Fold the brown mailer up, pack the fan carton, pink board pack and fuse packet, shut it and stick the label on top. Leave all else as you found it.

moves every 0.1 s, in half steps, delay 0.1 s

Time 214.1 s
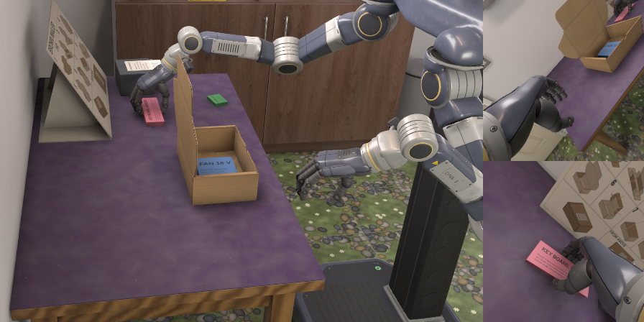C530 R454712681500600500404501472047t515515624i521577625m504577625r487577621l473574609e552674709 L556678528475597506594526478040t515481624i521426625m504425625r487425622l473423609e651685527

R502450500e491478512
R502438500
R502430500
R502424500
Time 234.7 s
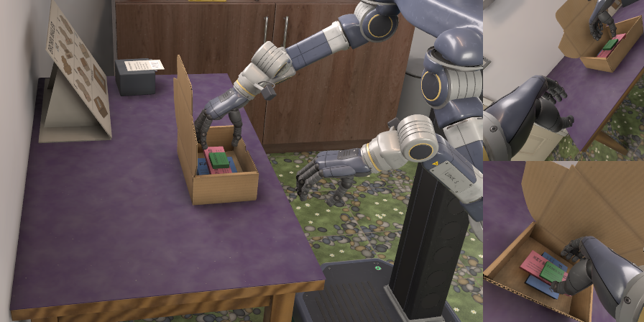C530 R505689601500600500403500477060t515509625i521584626m504584625r487585622l472587609e541670678 L556678528475597506594526478040t515481624i521426625m504425625r487425622l473423609e651685527

R502462502
hold
hold
hold
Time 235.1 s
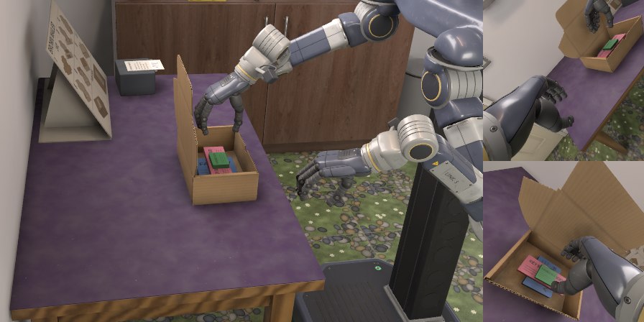C530 R505681601500600500403500477060t515509625i521584626m504584625r487585622l472587609e539666676 L556678528475597506594526478040t515481624i521426625m504425625r487425622l473423609e651685527

hold
B500501500
B500509501
B499522502
B498537502
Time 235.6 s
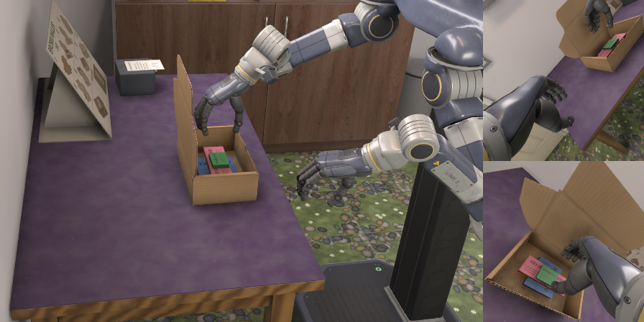C530 R505681599500600499403500476060t515509625i521584626m504584625r487585622l472587609e539666675 L557677527475597505594526478040t515481624i521426625m504425625r487425622l473423609e651685526

B497546503
B497549504
B497545504
B498535502
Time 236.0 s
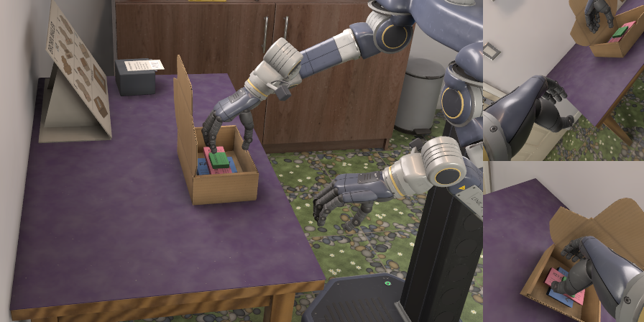C530 R511681577500600500403500475060t515509625i521584626m504584625r487585622l472587609e544666656 L564678505474596506594526480040t515481624i521426625m504425625r487425622l473423609e657685508

B499520501
hold
hold
hold
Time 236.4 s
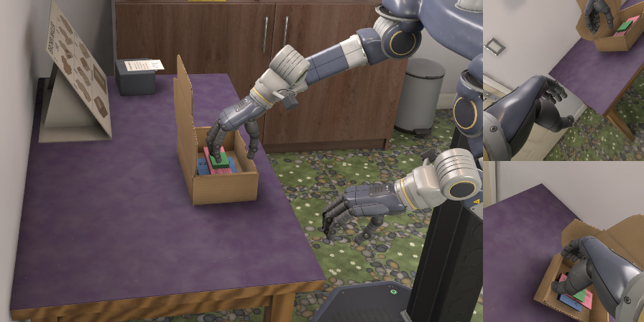C530 R513681570500600500403500475060t515509625i521584626m504584625r487585622l472587609e546667647 L566678498474597506594526480040t515481624i521426625m504425625r487425622l473423609e660685498

hold
hold
hold
R501498502
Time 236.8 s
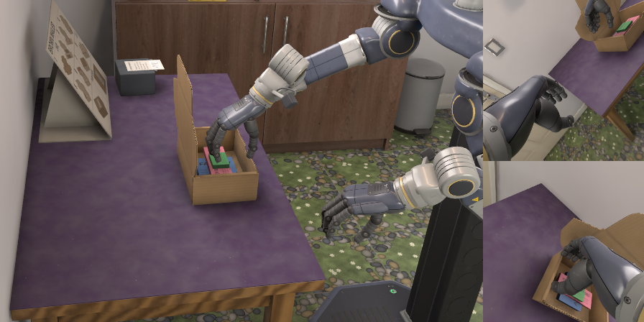C530 R513681570500600500403500475060t515509625i521584626m504584625r487585622l472587609e546666647 L566678498474597505594526480040t515481624i521426625m504425625r487425622l473423609e660685499

hold
hold
hold
R502502544498500500500t500499500i500501500m500502500r500501500l500501501 L478500515512494501500t500508500i500492500m500492500r500492500l500495500e468516505
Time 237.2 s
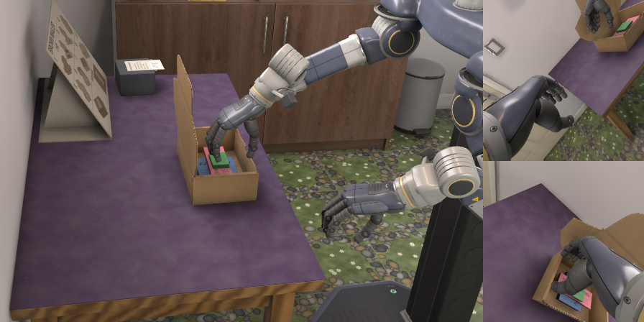C530 R513681570500600500403500475060t515509625i521584626m504584625r487585622l472587609e546666647 L566678499474597505594526480040t515481624i521426625m504425625r487425622l473423609e660685499

R502506587496502499500 L452500530527486500500t500514500i500487500m500487500r500487500l500489500e447524506
R500508607494502499500 L442500540531484501500r500488500e451518501
R502506605494502499500 L442502538531484501500i500494500e461512499
R503506601496502499500l500501499 L445502534531484501500
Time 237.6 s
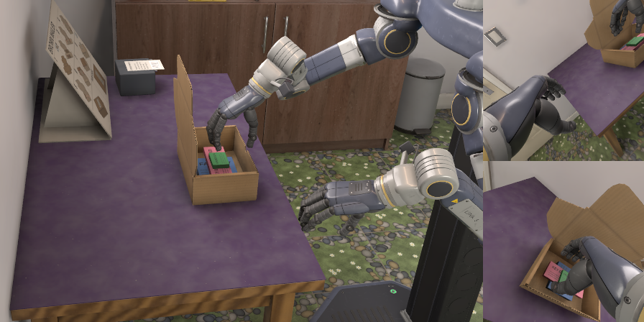C530 R513683588500600496403499476062t515509625i521585626m504586625r487586622l472589609e550672659 L556678505473594521596529494065t515493624i521413625m504413625r487413622l473412609e652688499

R503506595498502500500 L445502534531484501500
R494510579499502498500 L445502534531484501500
R481514557 L442502536531484501500
R461520520506500501500l499502499e502494511 L442504536531484501500
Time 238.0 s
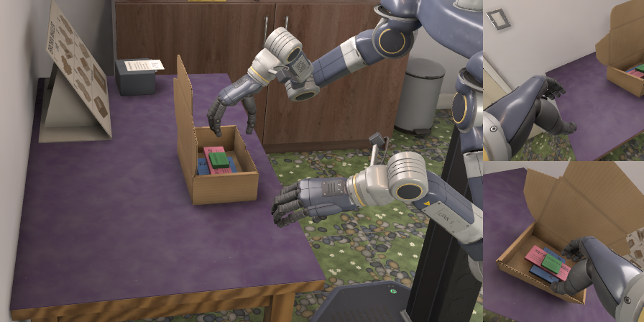C530 R512684606501600494403500478062t515509625i521585626m504586625r487586622l473586610e560679673 L543678513470587539595528512067t515495624i521412625m504413625r487412622l473412609e644691500

R451524489512500503500e478480491 L445504534531482501500
R467516482510500502500l499503499 L445504532530482503500
L445504534530484503500
L446502537529484500500
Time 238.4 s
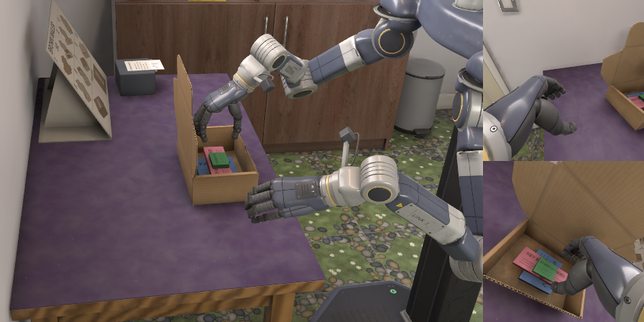C530 R504689605500600500403500478062t515509625i521585626m504586625r487586622l473585610e558677673 L530679521463576554593523530067t515495624i521412625m504413625r487412622l473412609e637694503

R503498503 L446502537529484500500
L446504537531484501500
L444504536531482501500
L444504536531482501500e471504518
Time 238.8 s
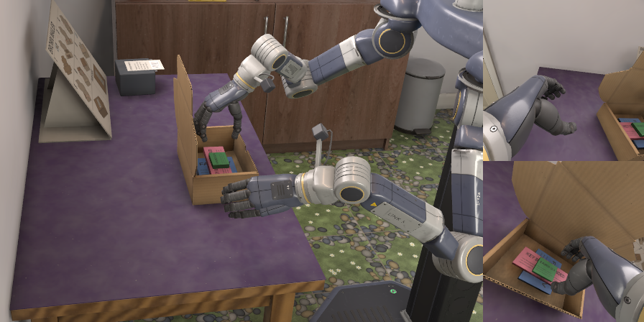C530 R504688606500600500403500478062t515509625i521585626m504586625r487586622l473585610e558677673 L517680530457562565588514545067t515495624i521412625m504413625r487412622l473412609e629696506

L446504537530484503500e471504518
L446504537530484503500e469506519
L451504536529484500500
L470502522518490500500
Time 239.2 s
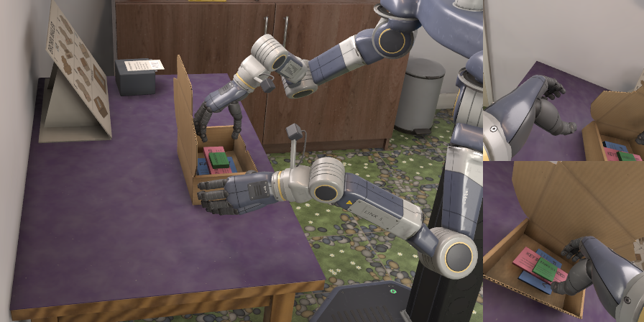C530 R504689606500600500403500478062t515509625i521585626m504586625r487586622l473585610e558677673 L504680538448546572582503557067t515495624i521412625m504413625r487412622l473412609e622697510

L492500508506496501500
hold
hold
hold
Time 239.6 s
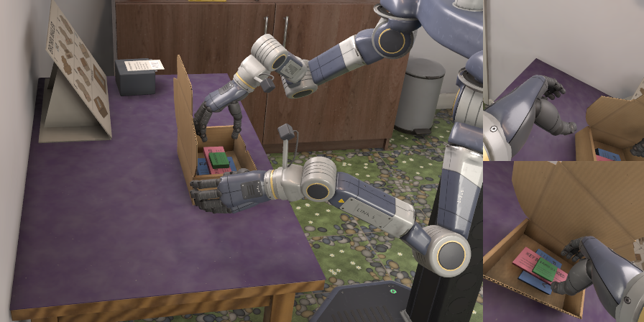C530 R504688606500600500403500478062t515509625i521585626m504586625r487586622l473585610e558677673 L502680540446542573580500560067t515495624i521412625m504413625r487412622l473412609e620697512

hold
hold
R502500499
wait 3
R500532498 L458500496
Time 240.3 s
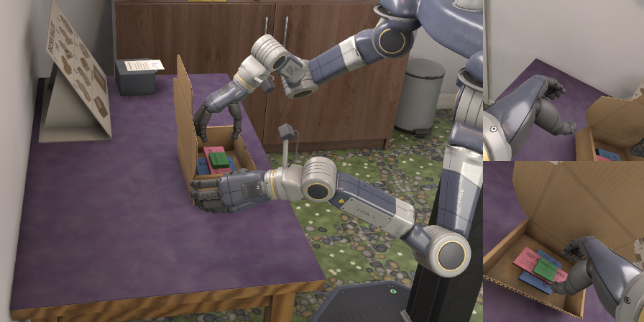C530 R504689605500600500403500478062t515509625i521585626m504586625r487586622l473585610e558677673 L502680540446542572580500560067t515495624i521412625m504413625r487412622l473412609e620697512

R500562498 L418502498
R500570500 L414502509
R502558500 L431500521
R504546499 L458498538e457480507
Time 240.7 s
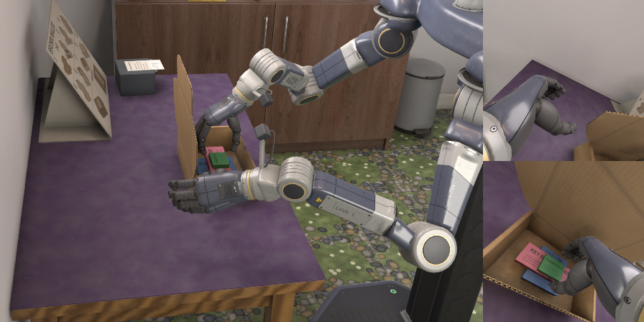C530 R504699605500600500403500478062t515509625i521585626m504586625r487586622l473585610e563683673 L488681540446542573580500560067t515495624i521412625m504413625r487412622l473412609e609691509

R504538501 L482496549e474494515
R502534500 L514496544e498510518
R502530500 L537496535e519522517
R504530501 L544494531
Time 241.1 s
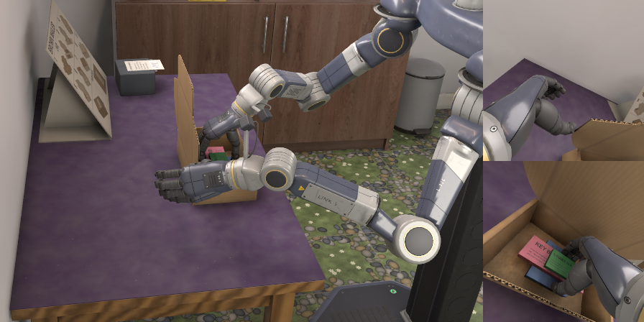C530 R504707605499600499403499478063t515507624i521585626m504586625r487586622l473585610e568686673 L484680549446542573580500560067t515494624i521412625m504413625r487412622l473412609e604690511

R504530501i500501500 L539492536500502500500t501501500
L528490546500508500500
R504530501 L519488552500512498500t503502500
Rt501502500 L506488555500516498500t503503500
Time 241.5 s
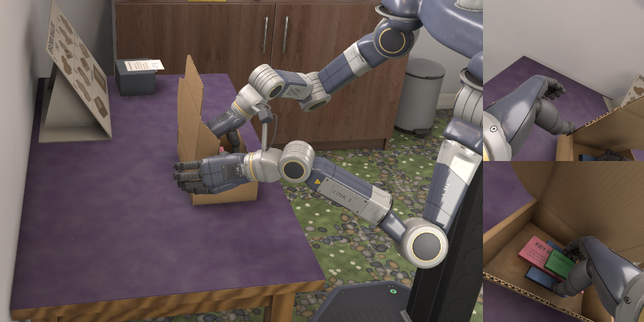C530 R504707605500600499403499478063t515507624i521585625m504585625r487586622l473585610e567686673 L492679555447542574581501558065t513492624i521412625m504413625r487412622l473412609e608694515

L496488554500522500500t504505500
Rm500501501 L486490558500528500500t504506500
Ri500502500 L483490554500528500500t505506500e458462476
Rt501503501 L488494532500518500500t504505500
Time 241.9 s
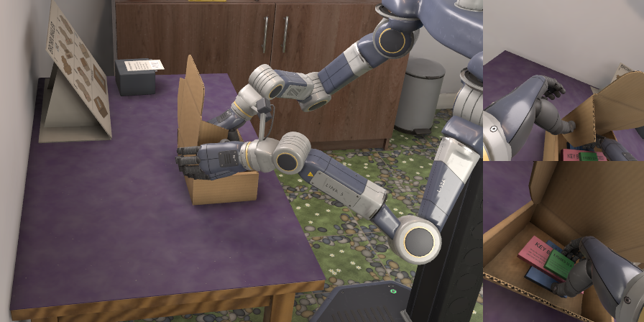C530 R504707605499600499403499478063t515507624i521585625m504585625r487586622l473586610e567687673 L493676567459542581589500545065t514493624i521412625m504413625r487412622l473412609e603691513

L494496509t503503500
Rt501504501
Lt502500500
Ri500503500
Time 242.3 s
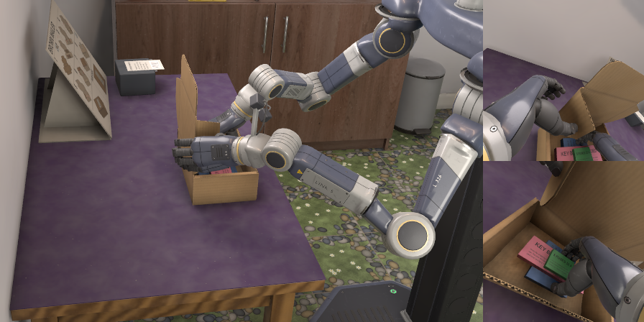C530 R504707605500600499403499478063t515507624i521585625m504585625r487586622l473586610e567687673 L492675571466542584593500537070t516497624i521412625m504413625r487412622l473412609e600687510

Rt502504501 L499500504t500496500i500504500m500504500r500504500l500503500
Rm500502502 L502498511500504500500t499487500i500512500m500512500r500511500l500512500
Rt502505501 L502498517500510500500t499487500i500512500m500512500r500512500l500512500
L502498517498510500500t499488500i500512500m500512500r500512500l500511500
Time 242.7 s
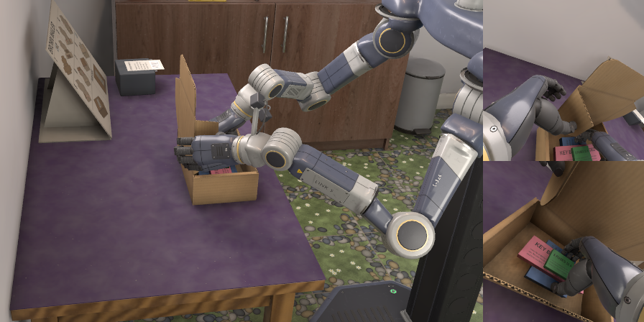C530 R504707605500600499403500477064t515507625i521587625m504585625r487586622l473586610e567686673 L492675572468542585594501535055t515490624i521420626m504420625r487419622l473421609e600687510

Rt501503500m500501501l499502499 L500500516498508500500t500489500i500512500m500512500r500513500l500512500
Rt501506500i500497500m500499500 L499500514500508500500t500490500i500512500m500512500r500513500l500511500
Rt501510500i500494500m500498500 L499500514500506500500t500490500i500512500m500512500r500512500
Rt501513500i500494500m500497500 L498500518500504500500t501496499i500502499m500501499r500502499
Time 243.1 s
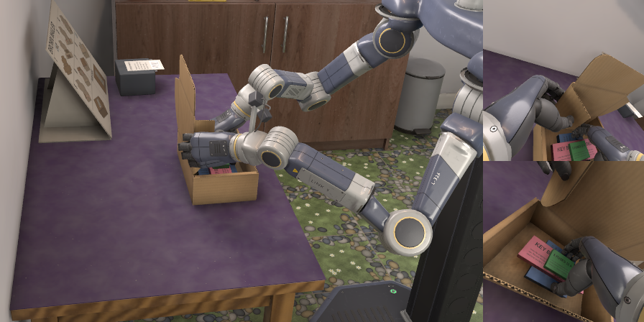C530 R504707605500600500403500477064t515507624i521586625m504585625r487586622l473584610e567686673 L493675575474542587596501529031t514480625i521435626m504434626r487434622l473435609e598685510

Rt501511500i500495500m500498500 L497500522t503484496i499505497m500500498r501504498
Rt501509500i500497500m500499500 L495500521t504474492i499509496m500502497r501505498
Rt501507500 L494500519t504475492i499512496m500505498r501505499
Rt501506500i500498500 L494500515t503481493i500515495m500509498r500505498l500503499
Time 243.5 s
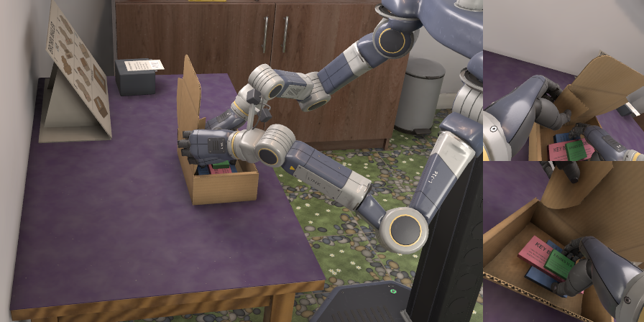C530 R504707605500600499403500478063t514507624i521585625m504584625r487586622l473584611e567686673 L492675578475542587596501527010t516464621i520441624m504437623r488438621l473436609e596685511

Rt501505500m500500501 L493498511t501489496i500514496m500508499r500506498l500502500
Rt501504500i500499500 L492498508t501489496i500514495
Rm500501501 L493498511t502486495i499515495m501507498
Rt501503501 Lt502485495m501507498r500504499l500501500
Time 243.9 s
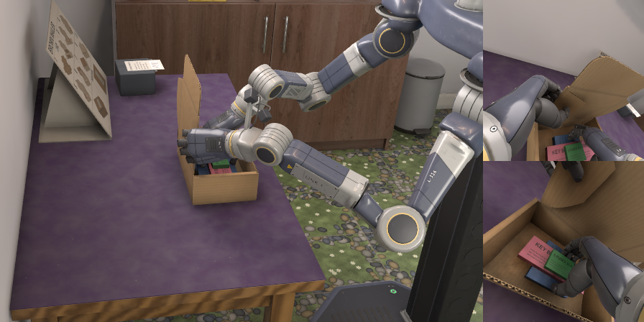C530 R504707605499600500403499478063t514506624i521585625m504584625r487586622l473584611e567687673 L491675579475542587596500528002t515461621i521445623m504443623r488442620l473438609e595684511

L497500512t502484494i499515495
Ri500500501 Lm500507498l500501500
Lt502486495i499512495m500506498l500501500
Lt501489497i498509496m500505498
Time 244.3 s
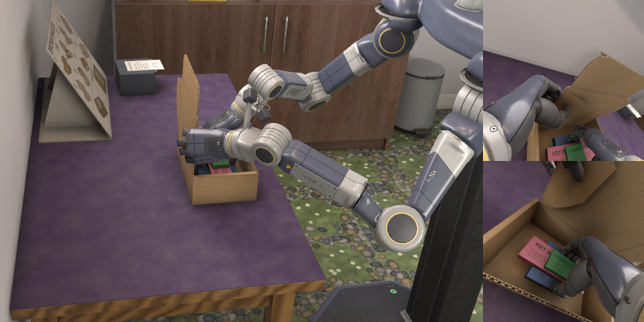C530 R504707605499600500403499478063t514507624i521585625m504584625r487586622l473584611e567686673 L490675579474542587596501528002t515462621i522446624m504444624r487443620l473439609e595684511

Lt501493498i498507497m500504498r501502500
R499502504500500500500t501502500 Lt501495499i499505498m500503498
hold
Lt501493499i500508498m501505499
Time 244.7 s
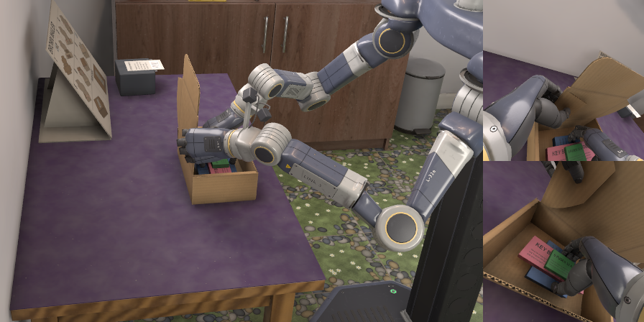C530 R503707605500600500402500478062t515508624i521585626m504585625r487586622l473584611e567686673 L490675580475542587596501527003t515464622i521446624m504444624r488443621l473440609e594684512

R504502501 Lm501504499
hold
Lt501490497i499508497m500506497
R502498500
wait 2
